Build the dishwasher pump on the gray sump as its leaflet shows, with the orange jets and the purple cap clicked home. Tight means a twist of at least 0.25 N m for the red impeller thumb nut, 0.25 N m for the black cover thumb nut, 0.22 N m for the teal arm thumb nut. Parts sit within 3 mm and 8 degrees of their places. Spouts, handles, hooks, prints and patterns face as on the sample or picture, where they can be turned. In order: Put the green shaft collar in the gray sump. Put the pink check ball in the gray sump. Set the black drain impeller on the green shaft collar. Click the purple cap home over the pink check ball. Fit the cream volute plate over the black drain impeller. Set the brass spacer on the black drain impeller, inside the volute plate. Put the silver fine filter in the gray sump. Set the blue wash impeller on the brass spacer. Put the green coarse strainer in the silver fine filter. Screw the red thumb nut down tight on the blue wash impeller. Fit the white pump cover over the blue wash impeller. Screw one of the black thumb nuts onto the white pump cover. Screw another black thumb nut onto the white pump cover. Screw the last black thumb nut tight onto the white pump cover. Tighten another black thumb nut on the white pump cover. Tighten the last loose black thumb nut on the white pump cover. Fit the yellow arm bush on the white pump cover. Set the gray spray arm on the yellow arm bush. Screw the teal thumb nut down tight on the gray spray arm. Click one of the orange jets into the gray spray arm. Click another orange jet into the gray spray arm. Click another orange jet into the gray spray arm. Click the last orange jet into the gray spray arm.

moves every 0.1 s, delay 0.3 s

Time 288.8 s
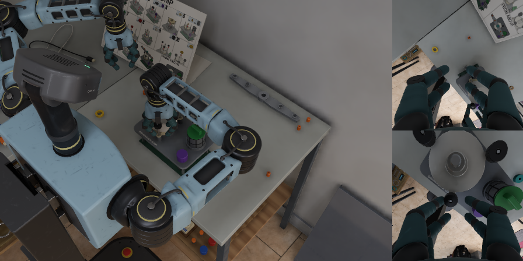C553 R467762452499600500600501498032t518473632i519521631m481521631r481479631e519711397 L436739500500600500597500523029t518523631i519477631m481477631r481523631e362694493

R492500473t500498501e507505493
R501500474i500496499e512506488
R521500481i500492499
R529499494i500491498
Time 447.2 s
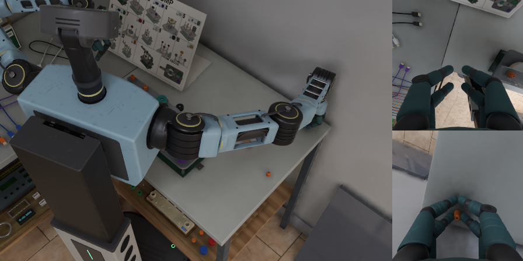C553 R595799484500600500407500537000t518495630i519506630m481510631r481487631e552723423 L413739511500600500591500459014t519515631i519485631m481485631r481515631e338690501

Rt500498500i500500499m500496498r500505498
Rt500498500i500501499m500495498
R498497499
R496489499500499500500r500506498
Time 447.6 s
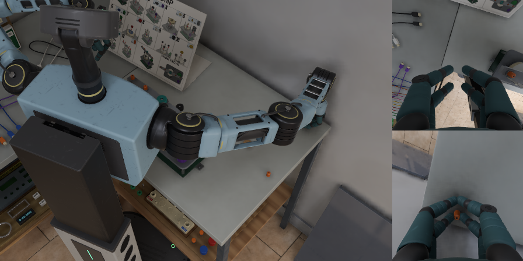C553 R595799484500600500407500537000t518493630i519506630m481511631r481486631e552723423 L413739511500600500591500459014t519515631i519485631m481485631r481515631e338690501

R491480499500495500500t500510495i500484491m500479490r500521490
R476472499500485500500t500520488i500471479m500465477r500535478
R459468499500473500500t500522485i500468475m500462472r500539473
R444467498500463500500t501515491i500477484m500470480r500532481
R435468498500458500500t501508495i500486491m500478488r500523488
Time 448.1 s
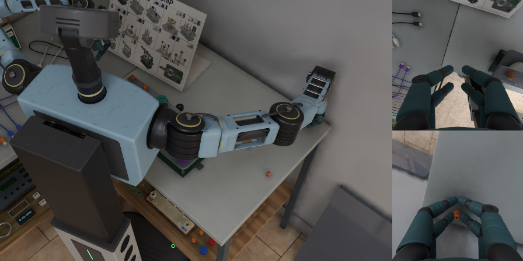C553 R594797484500600500407500536000t518493629i519506629m481511631r481487631e552722422 L413739511500600500591500459014t519515631i519485631m481485631r481515631e338690501

R431469498499455500500t500502499i500495497m500487494r500514494
R430469498499454501500t500496501i500504501m500496498r500505498
R430469498499453501500m500495498
R430469498499453501500t500497501i500503501e501490497
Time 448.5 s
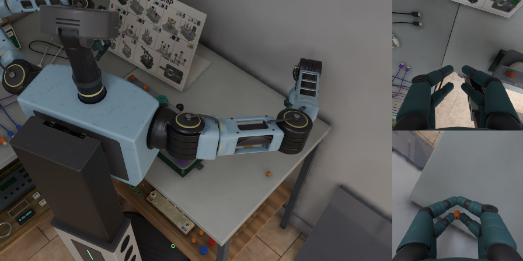C553 R577786484501600501400501497000t519494628i519504628m481510631r481487631e556716410 L413739510500600500591500459014t519515631i519485631m481485631r481515631e338690502

R430469498499453501500t500504499i500494498m500487495r500513495e501489501
R429470498499453501500t500516492i500478487m500472484r500528484
R430470499499453501500t500525485i500466474m500460470r500540471
R430470499499453501500t500521487i500471477m500462472r500538473
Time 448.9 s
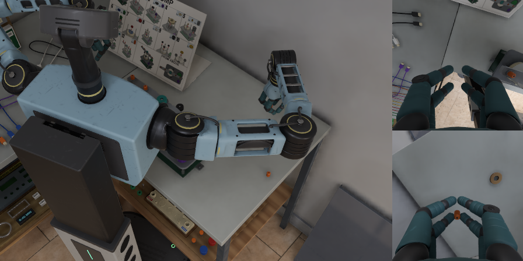C553 R556776484501600501414501449001t518490629i519508629m481511631r481487631e556713407 L413739511500600500591500459014t519515631i519485631m481485631r481515631e338690502

R430470499500453501500t500514491i500479485m500470480r500531481
R430470498500453501500t500508496i500487492m500478488r500523489
R430469498500453501500t500501499i500496498m500487494r500514494
R430469498499453501500t500495502i500505502m500496498r500505498
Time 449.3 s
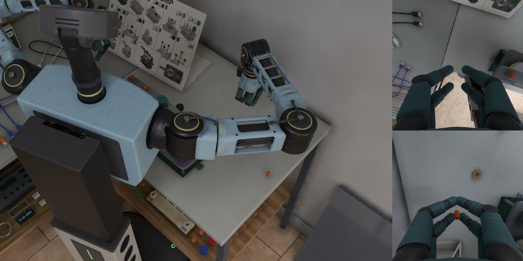C553 R537768484501600500444501417000t518494628i519504627m481509631r481488631e556711410 L413739511500600500591500459014t519515631i519485631m481485631r481515631e338690502

R430469498499453501500i500505502r500505498
R430470499499453501500
R430470498500453501500t500510495i500487492m500479489r500521490e480487549 Le499500500
R430470498500453501500t500521488i500471480m500465477r500535478
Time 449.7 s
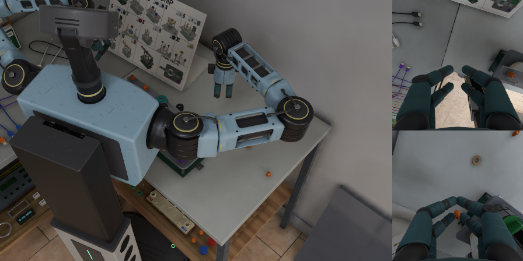C553 R512757484500600501498501400000t518491629i519506628m481511631r481487631e554709422 L413739511500600500591500459014t519515631i519485631m481485631r481515631e338690502

R430469498500453500500t500524484i500467473m500460469r500541470
R430471498500454500500t500517490i500476483m500466477r500535478
R432476498500455501500t500510495i500484490m500473485r500527485
R437483498499458501500t500504498i500493496m500482491r500518491e461485542
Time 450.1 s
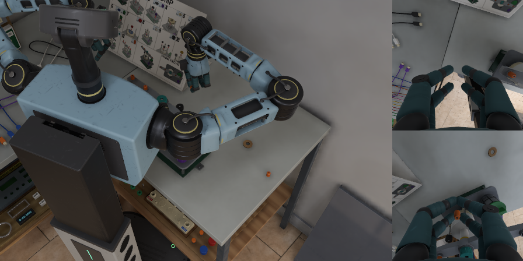C553 R490748484500600500547500412000t518494627i519504626m481510631r481488631e547705438 L413739511500600500591500459014t519515631i519485631m481485631r481515631e338690502

R449491498500465501500t500497502i500502501m500491497r500509497e468482530
R462497498500474501500t500495502i500507502m500495498r500504498e475485521
R477500498500485501500i500506502r500505498
Rt500503499i500496499m500487495r500513495
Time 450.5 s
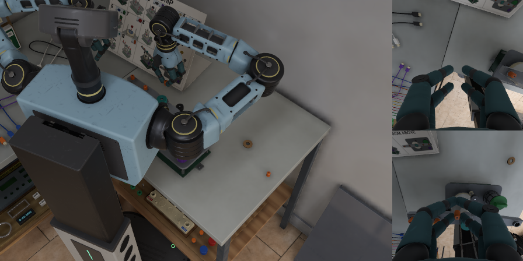C553 R469741484500600500583500444000t518493628i519504627m481510631r481488631e535700452 L413739511500600500591500459014t519515631i519485631m481485631r481515631e338690502

Rt500516492i500478488m500472484r500529485
Rt500525484i500466474m500460470r500540471
Rt500520487i500472478m500462472r500538473
Rt500513492i500480486m500469480r500531481
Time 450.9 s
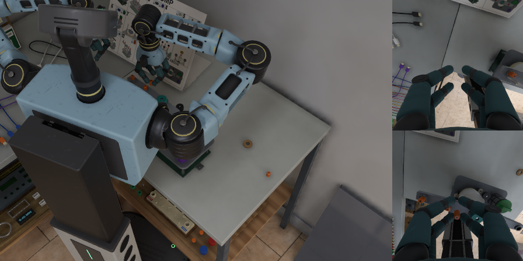C553 R462740484500600500591500459000t518491629i519506627m481510631r481487631e531698455 L413739511500600500591500459014t519515631i519485631m481485631r481515631e338690502

Rt500507496i500489493m500478487r500523488
Rt500501500i500498499m500486494r500514494
R502500498t500495502i500507503m500496498r500504498
Rt500495502m500495498
Rr500505498
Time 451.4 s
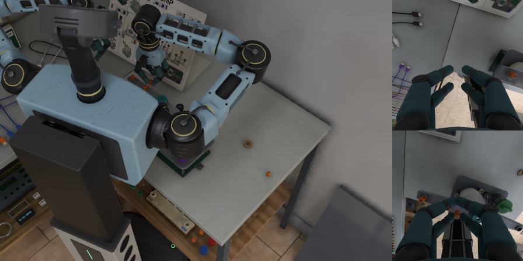C553 R461740484500600500591500459000t518493627i519504626m481510631r481488631e531698455 L413739511500600500591500459014t519515631i519485631m481485631r481515631e338690501

Rt500510496i500487493m500479490r500521491
Rt500521488i500471480m500466477r500535478
Rt500525484i500466473m500460468r500541469
Rt500517490i500476483m500466476r500534477
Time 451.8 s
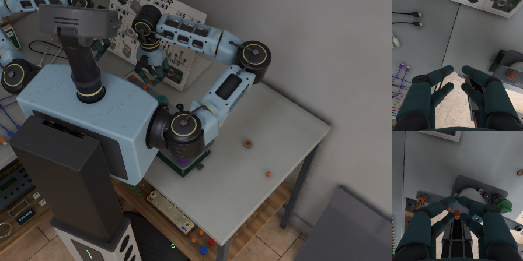C553 R462741484500600500591500459004t518489629i519509629m481511631r481487631e532698455 L413739511500600500591500459014t519515631i519485631m481485631r481515631e338690501

Rt500510495i500484490m500474484r500526485
Rt500504499i500493496m500482491r500517492
Rt500498502i500502501m500492497r500508497
Rt500495503i500506503m500496499r500504499
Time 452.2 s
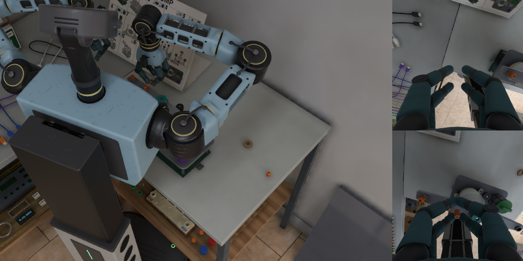C553 R462741484500600500591500459000t518494627i519504626m481509631r481489630e532698455 L413739511500600500591500459014t519515631i519485631m481485631r481515631e338690501

Rm500495498 B499499494
Rt500505498i500493497m500484493r500516494 B497498480
Rt500518490i500476485m500469481r500531482 B493496463
Rt500526483i500466473m500460468r500541469 B490495447
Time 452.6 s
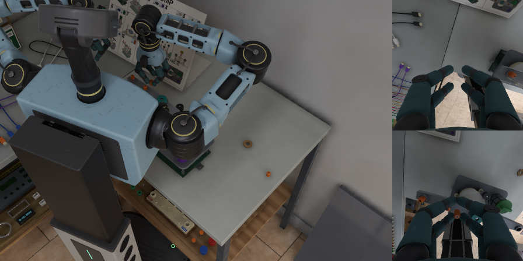C553 R462741484500600500591500459003t518489630i519508628m481511631r481487631e532698454 L413739511500600500591500459014t519515631i519485631m481485631r481515631e338690502

R502499496t500519488i500474480m500464474r500536475 B489494437
Rt500512493i500482488m500472482r500528483 B488493431
Rt500506497i500491495m500480490r500520490 B488493432
Rt500499500i500499500m500489495r500511495 B489494438
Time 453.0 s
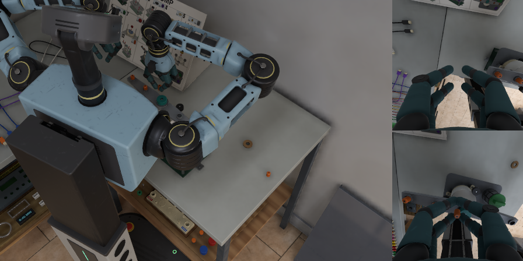C553 R472741474500600500584500447000t518494628i519503626m481508631r481489631e537698435 L428739507500600500585500447014t519515631i519485631m481485631r481515631e352690509

Rt500495502i500507503m500496498r500503498 B491496449
Rm500496498 B494497464
Rt500499500i500502500m500492496r500508497 B497498482
Rt500513493i500483489m500476486r500525487
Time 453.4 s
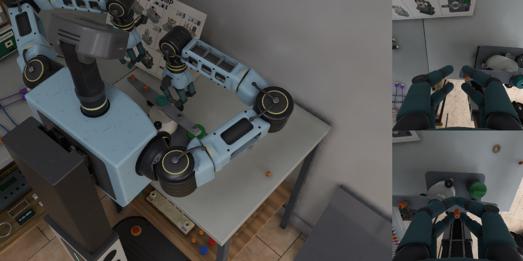C553 R483740459499600500574500432000t518491629i519505627m481510631r481488631e540698410 L446739500500600500574500433014t519515631i519485631m481485631r481515631e371690516

Rt500524486i500468477m500463474r500538475
Rt500522486i500471477m500462471r500539472
Rt500514492i500480486m500470480r500531480
Rt500508496i500488493m500483490r500517490
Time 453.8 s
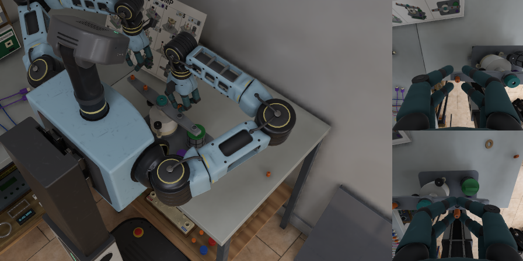C553 R485741457500600500571500430000t518494627i519504625m481508630r481489630e540698406 L448739499500600500572500430014t519515631i519485631m481485631r481515631e374690517

Rt500489505i500515506m500505503r500496503
Rt500491504i500513505m500503502r500498502
Ri500511505m500502502
Rt500499501m500500501r500502501
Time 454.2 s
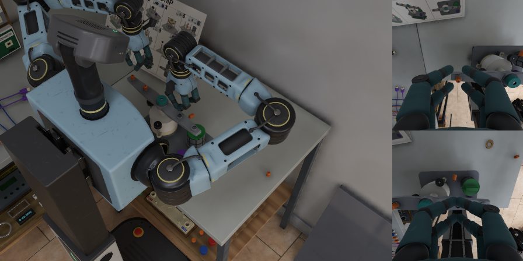C553 R485740457500600500571500430000t518492628i519505626m481505629r481493629e540698406 L448739499500600500572500430014t519515631i519485631m481485631r481515631e374690517

Rt500501500
Rt500502500i500499500m500499500r500503500
Rt500503500i500503500m500501500
Rt500503500i500502500
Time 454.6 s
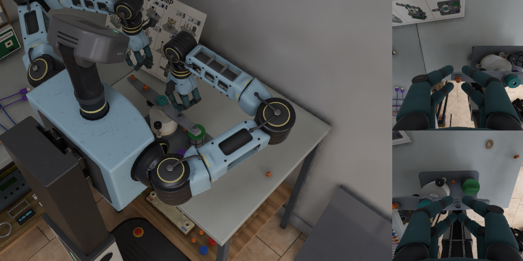C553 R485741457500600500571500430014t518485631i519516631m481507631r481492631e540698406 L448739499500600500572500430014t519515631i519485631m481485631r481515631e374690517

Rt500504500r500502500
Rt500504500i500502500r500502500
Rt500505500i500501500 B498500500
Rm500499499r500502499 B488500501
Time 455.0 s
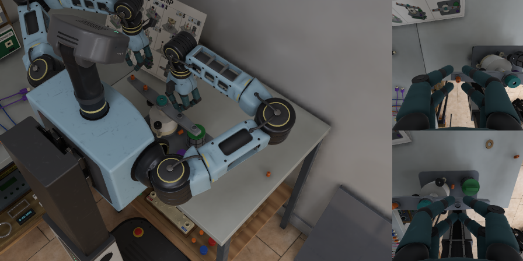C553 R485741457500600500571500430012t518489631i519517631m481508631r481493631e540698406 L448739499500600500572500430014t519515631i519485631m481485631r481515631e374690517

Rt500509496i500485495m500484493r500516492 B472500501
Rt500518489i500469484m500469481r500531480 B456499502
Rt500525482i500459472m500459467r500540466 B446499502
Rt500520485i500468477m500462469r500537468 B443499503
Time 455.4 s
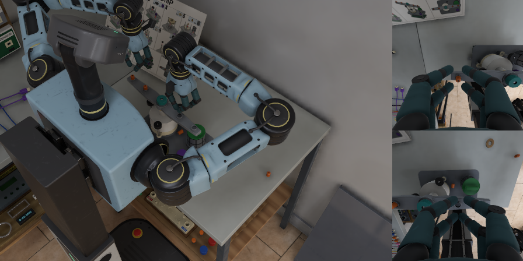C553 R483741455499600499572500430004t518495631i519516630m481508631r481495631e537698402 L446740497499600499572500431014t519515631i519485631m481485631r481515631e370690513

Rt500513491i500476485m500469478r500530477 B445500502
Rt500507495i500485491m500478486r500522485 B453500502
Rt500501499i500494497m500487492r500513492 B466500501
Rt500495502i500504502m500497498r500503498 B483499501
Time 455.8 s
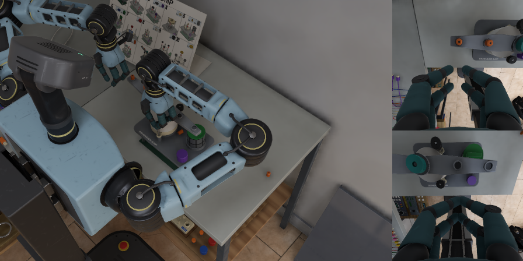C553 R464740436500600500572500431000t518499628i519509628m481506630r481496631e521698387 L427738478500600500572500431014t519515631i519485631m481485631r481515631e354690496

Rt500495502i500506502m500499498r500501498
Rt500492503i500509503m500505501r500496501
Rt500498502i500503502m500501501
Rm500501501
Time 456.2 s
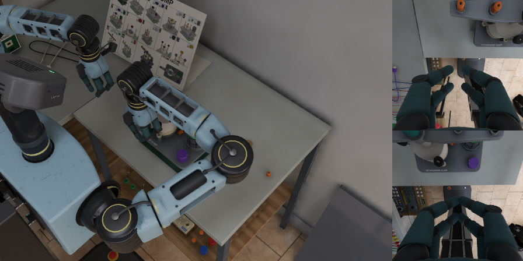C553 R458740430500600500572500431001t518494629i519511629m481507630r481495631e515698380 L421739472500600500573500431014t519515631i519485631m481485631r481515631e348690489

Rt500503500m500499500r500500501
Rt500503500i500497500m500498500r500501500
Ri500497500m500497500r500502500
Rt500502500i500496500m500497500
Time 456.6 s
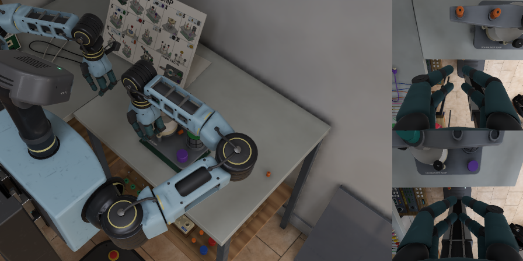C553 R459741431500600500572500431006t518492631i519515631m481509631r481492632e515698380 L422739473500600500573500431014t519515631i519485631m481485631r481515631e348690489

Ri500496500r500500499
Ri500496500m500498500
Ri500496500m500500499
Ri500495500
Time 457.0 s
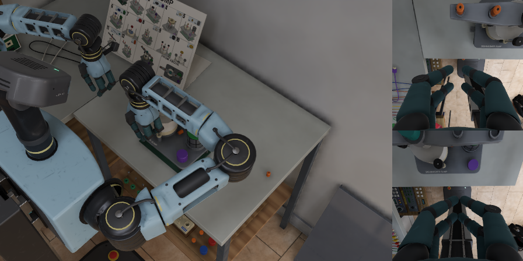C553 R459741431500600500572500431000t518495631i519511631m481507631r481493632e515698380 L422739473500600500573500431014t519515631i519485631m481485631r481515631e348690489

Rt500501499i500495499m500498499r500501499
R501500499500502500500t500505498i500494497m500492497r500507497 L502500501t500505500i500495500m500495500r500505500
R504500501500508500500t500502499i500497498m500496499r500504499 L507501506
R507499503501515501500t500497500i500502499m500502500r500499500 L513502512
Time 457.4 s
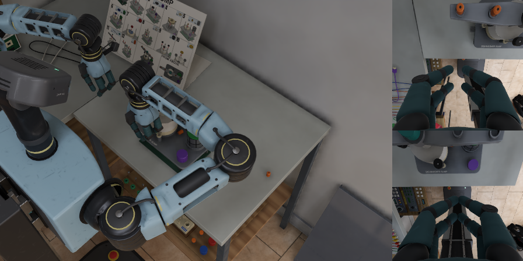C553 R459740431500600500572500431000t518494631i519508632m481507631r481492631e515698380 L422739472500600500573500431014t519515631i519485631m481485631r481515631e348690489

R512499506502525501500t500494500i500504500m500506500r500496500 L519503517t500502500
R516499508503534501500t500491500i500507500m500509500r500493500 L522504520i500499500m500499500
R519499510503540501500t500481500i500518500m500519500r500482500 L523504522
R520498511503544501500t500472500i500527500m500528500r500472500 L523504522
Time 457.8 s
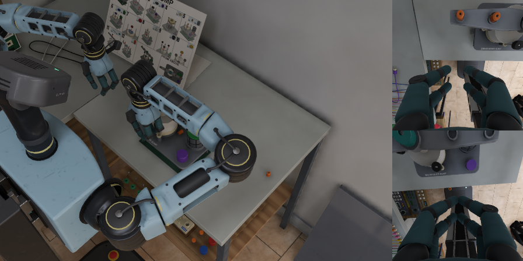C553 R461740432499600501563501422001t518492631i519509631m481508631r481491631e516698379 L425740476500600499573500431023t519520631i519480631m481480631r481520631e351690490

R520498512503545501500t500465500i500535500m500535500r500464500 L522504522
R520498512503545501500t500463500i500538500m500539500r500461500 L521503521
R520499512503545500500t500474500i500532500m500532500r500468500 L519503519
R520499512503546499500t500483499i500520499r500480499 L516502516
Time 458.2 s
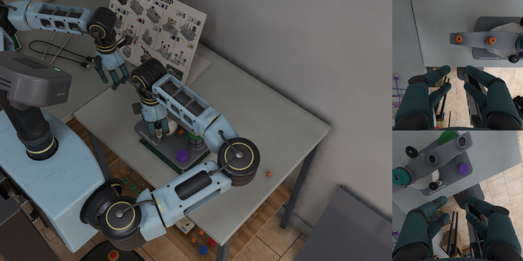C553 R467740436499600504522504402055t518463632i519534632m481534631r481466632e517697377 L433741483499600499573500431024t519520631i519480631m481480631r481520631e357689491

R520498512503546499500 L511502509
R520498512504546498500m500503499
R520498512504545498500
R520499511503545498500 L500499499
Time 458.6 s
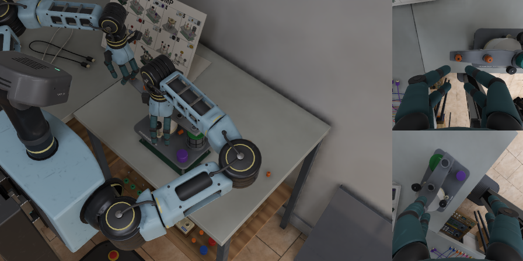C553 R474740440502600507472507404112t518435631i519565632m481565632r481435631e518696375 L438742489499600499573500431024t519521631i519480631m481480631r481520631e362689492

R520498512503546498500 Le500496499
R520498512502546497500
R520498513502546497500
R519499513502545496500
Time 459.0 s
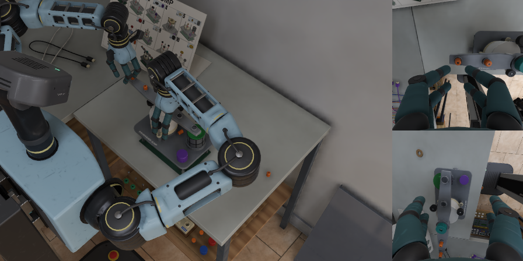C553 R480740444507599508434510425112t518434631i519565631m481566631r481434631e517695376 L439742489500600500573500431024t519520631i519480631m481480631r481520631e363689492

R520499513501545496500
R520499512501545496500
R520498512501546497500
R520498512501546497500
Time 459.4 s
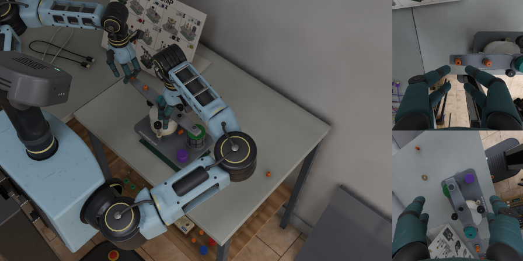C553 R487739449514599504405514472112t518434631i519565631m481566631r481434631e515693379 L439742489500600500573500431024t519520631i519480631m481480631r481520631e363688492

R520498513500546496500
R520498513499544496500
R519499512499542497500e485495518
R517499510499537497500e485492515
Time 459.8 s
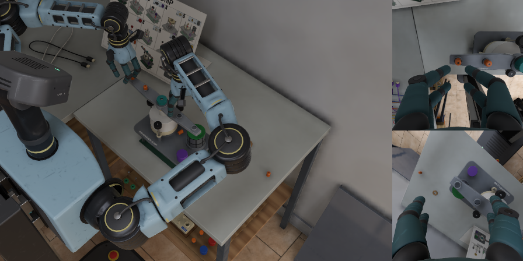C553 R494739453517598496404518522112t518434631i519565631m481566631r481434631e512692384 L439742489500600500573500431024t519520631i519480631m481480631r481520631e363688492

R513499508500530498500e487490511
R510498505500521498500e489492509
R505499502500512499500
hold
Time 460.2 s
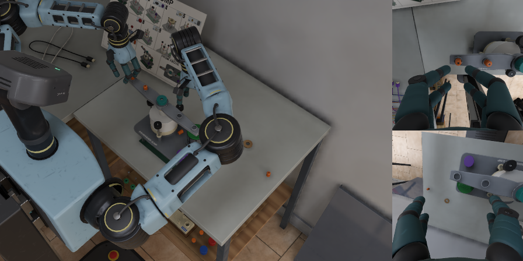C553 R499739457516598486422521559112t518434631i519565631m481566631r481434631e507690389 L439742489500600500573500431024t519521631i519480631m481480631r481520631e363688492

hold
hold
hold
hold
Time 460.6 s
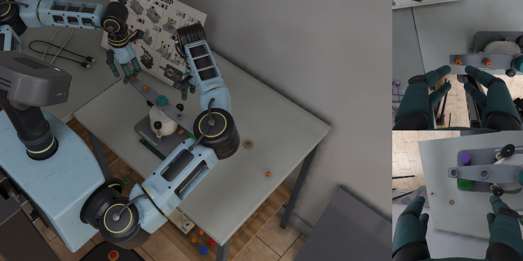C553 R501739457516598485429522567112t518434631i519565631m481566631r481434631e506689390 L439742489500600500573500431024t519521631i519480631m481480631r481520631e363688492

hold
L500499497
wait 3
R500499498 L502506499t500498500i500501500m500501500r500499500
L504513501t500497499i500504499m500505499r500497499
L504517501t500499500i500501500m500501500r500501500
L502516500r500500501
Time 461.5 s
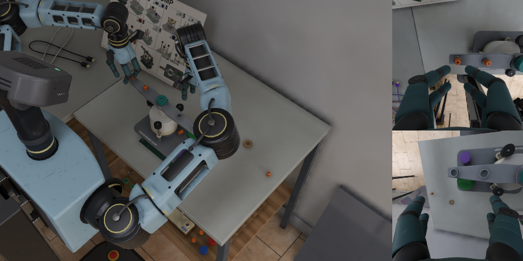C553 R501739457516598485429522567112t518434631i519565631m481566631r481434631e506689390 L439742489500600500573500431024t519520631i519480631m481480631r481520631e363688492

L501511499
hold
hold
Lt500495500i500504500m500505500r500495500
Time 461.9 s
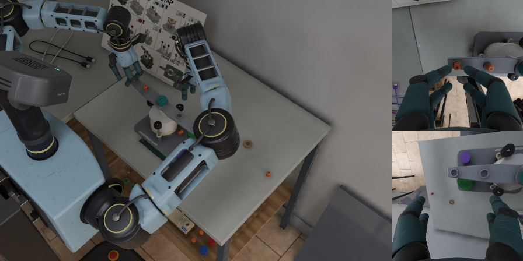C553 R501738457516598485429522567112t518434631i519565631m481566631r481434631e506689390 L440747490499600500573500431021t519519631i519482631m481482631r481519631e364690493

Lr500494500
Lt500495500i500505500r500494500
Lt500496500i500505500m500504500r500495500
Lt500498499i500503499m500503499r500497498
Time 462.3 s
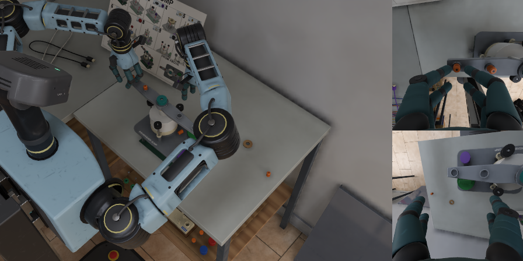C553 R501738457516598485429522567112t518434631i519565631m481566631r481434631e506689390 L440748490500600500573500431018t519517631i519483631m481483631r481517631e364690493

Lt500496498i500507497m500507497r500493497
Lt500498499i500505498m500505498r500495498
Lm500503499
Lt500498500
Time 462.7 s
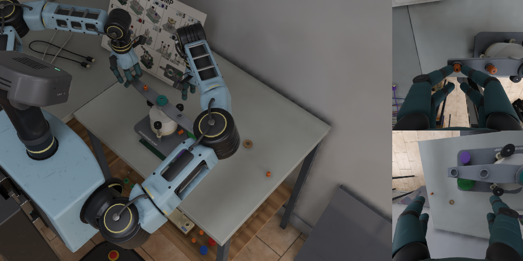C553 R501738457516598485429522567112t518434631i519565631m481566631r481434631e506689390 L440748490500600500573500431010t519513631i519486631m481488631r481511630e364690493

L500499498
Lt500497499i500505498m500501500r500499500
Li500506498m500502500
Lt500497499
L499499497501499500500t500497499i500507498r500498499
L497499494501496500500
L494499490500493500500m500502499
L492499486500489500500t500496499
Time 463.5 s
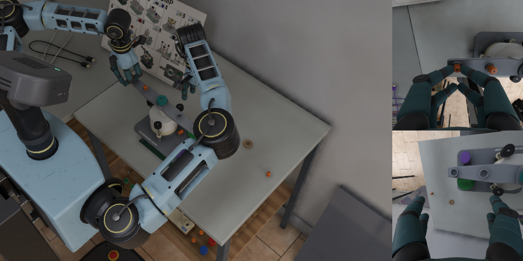C553 R501738457516598485429522567112t518434631i519565631m481566631r481434631e506689390 L440748490500600500573500431009t519512630i519487631m481492629r481507629e364690493

L490499483500486500500
L490499480500483500500i500507497r500498499
L490499478500481500500t500496498i500509497m500503499r500497499
L490499476500480500500t500495498r500496499
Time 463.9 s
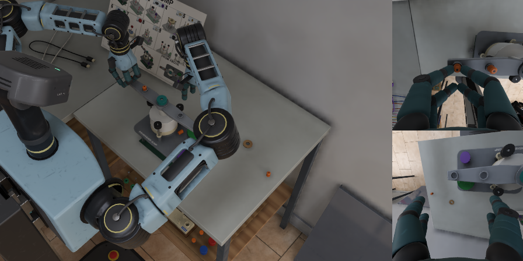C553 R501738457516598485429522567112t518434631i519565631m481566631r481434631e506689390 L438748487500600500578500437009t519512631i519487631m481493629r481507629e362690492

L491500474500479500500i500510496m500504498r500496498
L492500472500478500500
L494500472500478500500e501494499
L495499471500478500500
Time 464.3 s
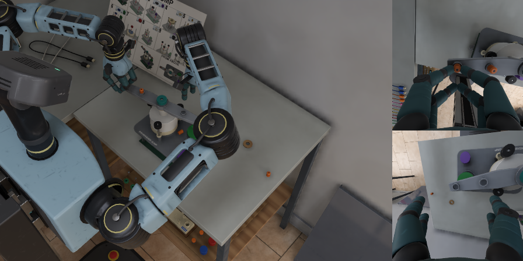C553 R501738457516598485429522567112t518434631i519565631m481566631r481434631e506689390 L435748481500600500589500455008t519511630i519487631m481493629r481506629e359690492

L497499471500478500500
L498499471499478500500
L500500471499478500500
L502500471499478500500
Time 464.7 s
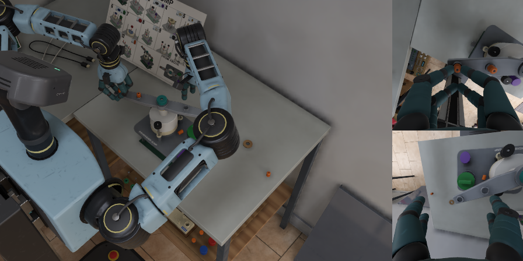C553 R501738457516598485429522567112t518434631i519565631m481566631r481434631e506688390 L433748472500600501597500477008t519511630i519487631m481493629r481506629e359688492

L504499471500478500500
L505499472500478500500
L507499472500478500500e521488497
L508500473499478500500
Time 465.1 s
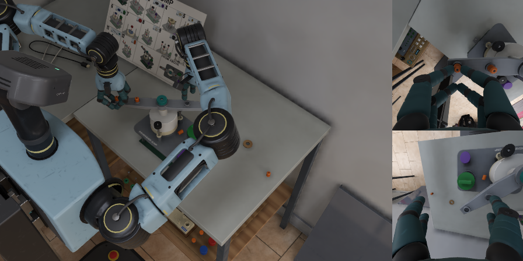C553 R501738457516598485429522567112t518434631i519565631m481566631r481434631e506688390 L433748463500600500600500502008t519511630i519487631m481493629r481506629e363686492

L510500473499478500500
L511499474500478500500
L512499475500478500500
L513499477500479500500
